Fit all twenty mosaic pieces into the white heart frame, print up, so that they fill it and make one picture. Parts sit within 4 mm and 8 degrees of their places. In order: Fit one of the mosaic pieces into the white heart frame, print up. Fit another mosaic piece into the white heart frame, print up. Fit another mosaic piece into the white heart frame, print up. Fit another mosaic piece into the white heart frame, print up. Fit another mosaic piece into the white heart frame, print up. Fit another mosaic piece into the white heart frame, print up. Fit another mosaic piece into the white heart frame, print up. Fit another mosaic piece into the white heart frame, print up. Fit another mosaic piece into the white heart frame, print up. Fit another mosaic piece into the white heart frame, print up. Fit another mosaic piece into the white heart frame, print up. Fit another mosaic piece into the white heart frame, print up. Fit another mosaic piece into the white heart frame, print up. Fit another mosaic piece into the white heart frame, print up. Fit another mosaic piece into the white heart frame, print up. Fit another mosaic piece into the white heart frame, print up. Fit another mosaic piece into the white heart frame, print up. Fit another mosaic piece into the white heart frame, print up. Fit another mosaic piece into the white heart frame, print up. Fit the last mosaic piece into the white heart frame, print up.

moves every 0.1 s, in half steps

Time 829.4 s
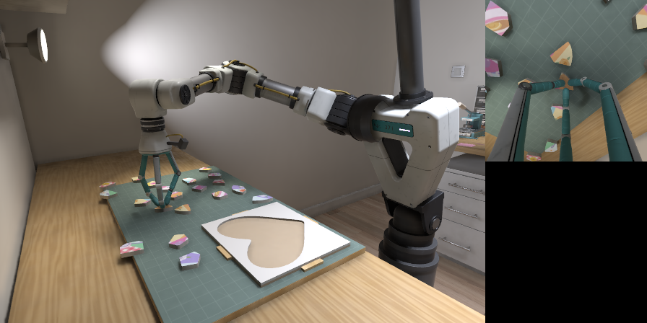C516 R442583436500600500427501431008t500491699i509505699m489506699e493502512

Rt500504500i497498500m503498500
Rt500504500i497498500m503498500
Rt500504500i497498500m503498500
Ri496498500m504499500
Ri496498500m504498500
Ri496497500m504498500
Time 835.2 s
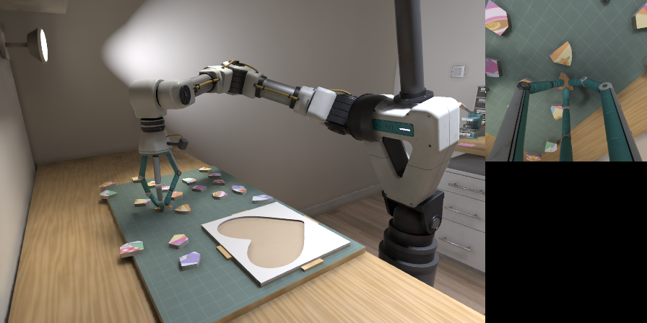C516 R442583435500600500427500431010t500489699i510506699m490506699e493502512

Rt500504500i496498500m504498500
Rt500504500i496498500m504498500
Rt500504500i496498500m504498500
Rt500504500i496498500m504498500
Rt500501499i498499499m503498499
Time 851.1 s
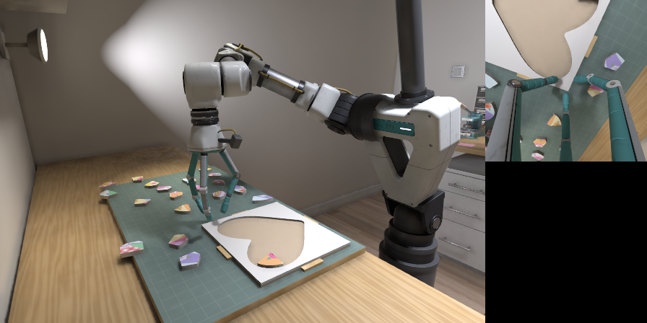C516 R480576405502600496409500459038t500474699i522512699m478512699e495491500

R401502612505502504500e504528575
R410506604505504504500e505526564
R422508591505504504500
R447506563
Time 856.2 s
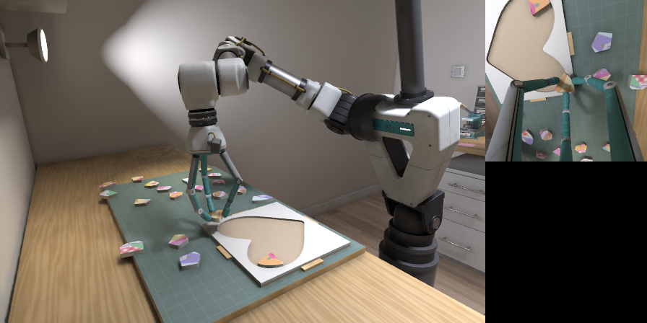C516 R481576403506600497401507515029t500478699i517510699m482511699e496486493

R593504395499558489500t500507498
R590508398499558489500
R583512406501554490500
R573514418501546490500i492495497m509495497e513492424
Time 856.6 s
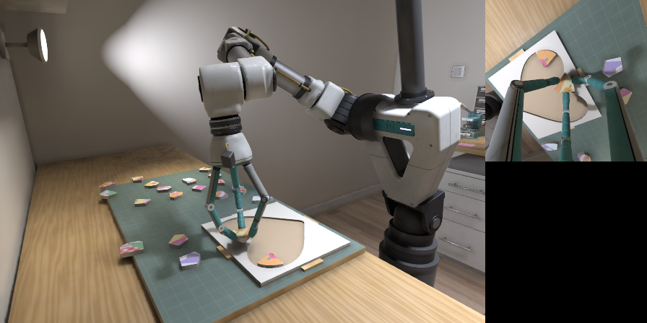C516 R499578382512599494415513551029t500478699i517510699m482511699e498482477

R554512441500532494500t500506499i493496498m508495498
R534508464499520496500t500505499i494497498m507496498
R515504486
hold
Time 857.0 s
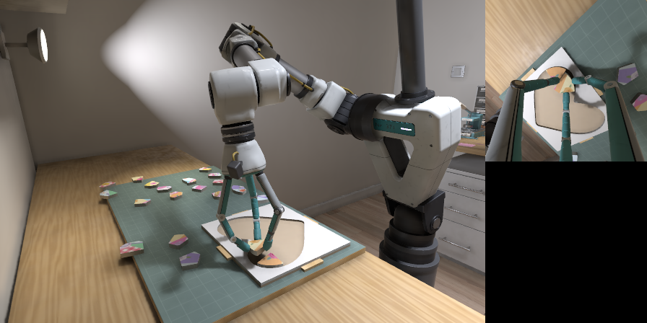C516 R504579376513599493422515560030t500478699i517510699m481511699e500480469

hold
hold
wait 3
R502500501
hold
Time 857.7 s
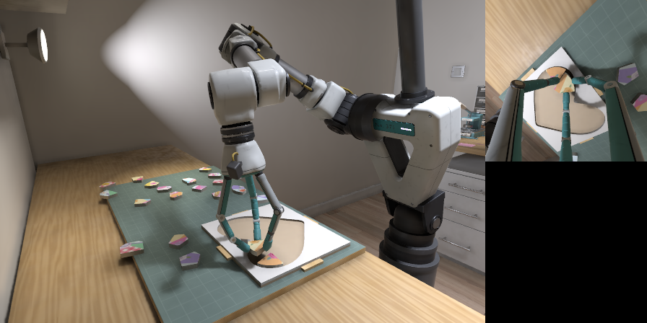C516 R504579376513599492422515560030t500478699i517510699m482511699e500481469

hold
R502498499
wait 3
R502500499
R502504499499498502500
R502506499
R502506501
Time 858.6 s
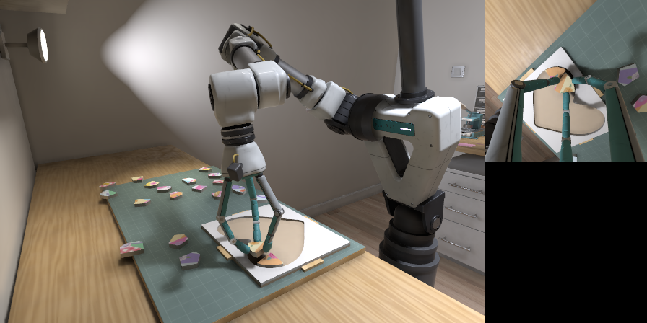C516 R504580376513599492421515560030t500478699i517510699m482511699e500481469

R502508501
R502510499
R504510499
R503508497
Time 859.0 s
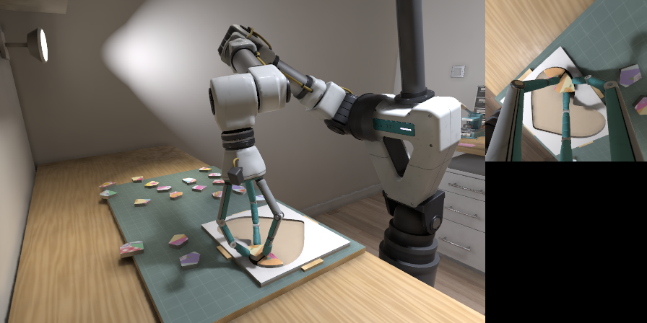C516 R504582376513599492421515560030t500478699i517510699m482511699e499482469

R500504492500498500500
R499500489500496500500
hold
Rt500503499i497498499m504498499
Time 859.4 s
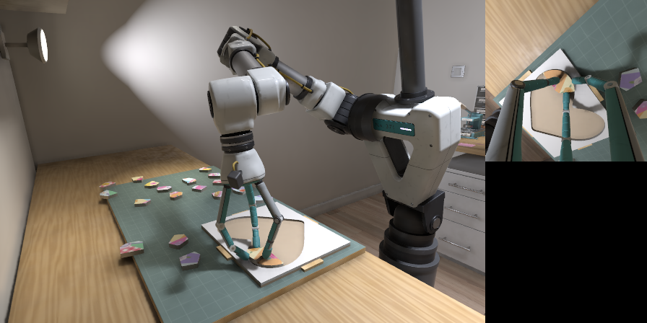C516 R504583375513599493420515558030t500478699i517510699m482511699e499483468

Rt500501500i499500500m501500500
Rt500499500i501500500m499500500
Rt500498500i501501500m499500500
Rt500498500i502501500m498501500
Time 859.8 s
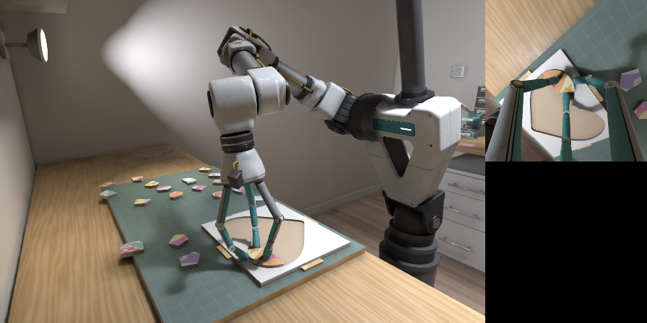C516 R504583375513599492420515558033t500477700i519511699m480512700e499483468

Rt500498500i502501500m498501500
hold
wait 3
R502492501
R501486502
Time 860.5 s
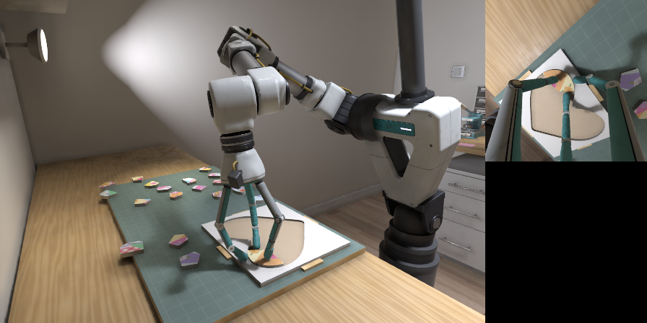C516 R504583375513599493420515558037t500475700i520512699m478513700e499483468

R495476509i501501500
R485470521499498502500t500498500i503502500m498501500
R463468547499494502500e494498548
R440470574501492502500e492500569
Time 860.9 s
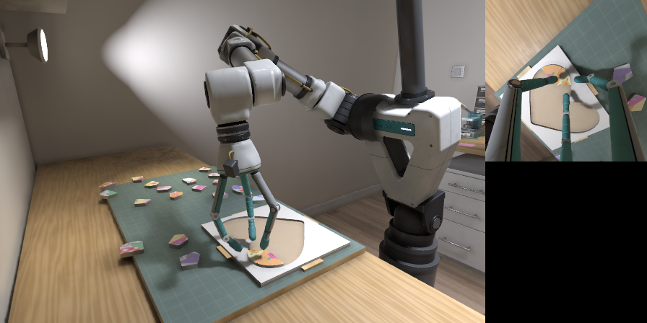C516 R501578378513599492419515557041t500473700i523514699m477514700e499481472

R421478595501490504500i501500500e490506589
R411486607501490504500
R410492610501488504500
R407496614503488505500e489530591
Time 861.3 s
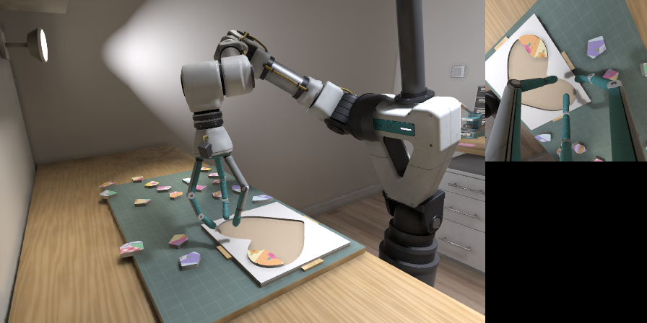C516 R488576394511599493416513553042t500473700i524514699m476514700e497483489

R407498614503488505500e495528586
R407498612503488505500e499528584
R407498612503488505500e500530575
R407498614503486505500e500534569
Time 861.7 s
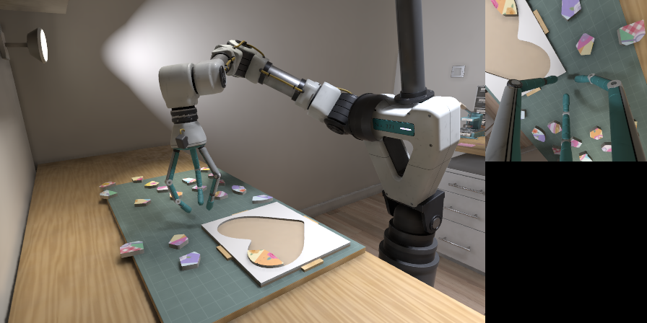C516 R471576414509599494412511546042t500473700i524514699m476514700e497488505

R407498614503486505500e503532566
R409498614503488505500e504534562
R407498612503488505500e503532551
R407498614503488505500e504528543
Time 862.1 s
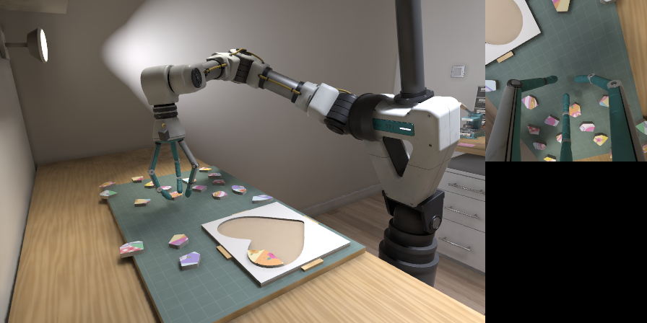C516 R452576437507600496408508539042t500473700i524514699m476514700e498493516

R405498613503488505500
R407496614505488506500
R407496612505488506500
R407496612503488505500e495524511
